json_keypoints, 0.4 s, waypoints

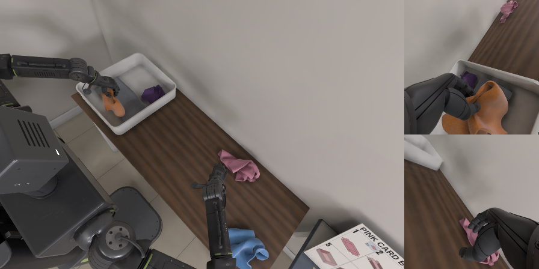R 493 -237 931, 15 7 -99, 90 41 17, 40, tips 12 13 104, 18 65 105, 3 65 105, -11 65 102, -24 68 92. L 394 370 975, -8 5 -100, -93 35 10, 8, tips 16 -31 103, 18 -51 105, 4 -51 104, -10 -48 102, -23 -49 92. Base. Camera 188 -304 1828, 40 24 -89, 70 -70 13
{"right": {"points": [474.9, -245.9, 1049.0, 466.7, -249.5, 925.7, 520.3, -225.4, 935.8], "thumb": [12.3, 13.0, 104.3], "index": [17.9, 65.2, 105.2], "middle": [3.1, 65.3, 105.1], "ring": [-10.6, 65.4, 102.5], "little": [-23.5, 67.7, 92.0]}, "left": {"points": [404.3, 364.0, 1094.7, 381.5, 375.3, 976.7, 407.3, 365.6, 974.0], "thumb": [15.7, -30.9, 103.1], "index": [17.8, -51.3, 104.5], "middle": [3.9, -51.0, 104.0], "ring": [-10.4, -47.8, 102.2], "little": [-23.1, -49.4, 92.1]}, "base": [0.0, 0.0, 0.000]}

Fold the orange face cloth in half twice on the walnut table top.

{"right": {"points": [475.2, -246.2, 1048.9, 467.4, -249.4, 925.6, 520.2, -225.6, 935.6], "thumb": [12.5, 13.3, 104.4], "index": [17.9, 65.5, 105.2], "middle": [3.2, 65.4, 105.1], "ring": [-10.6, 65.7, 102.5], "little": [-23.4, 67.4, 92.2]}, "left": {"points": [427.1, 358.8, 1073.0, 395.6, 370.4, 957.3, 414.4, 363.3, 953.3], "thumb": [13.7, -39.5, 99.7], "index": [17.5, -46.6, 102.8], "middle": [3.2, -50.3, 103.6], "ring": [-11.0, -47.9, 101.7], "little": [-23.0, -50.2, 92.1]}, "base": [0.0, -0.1, 0.000]}
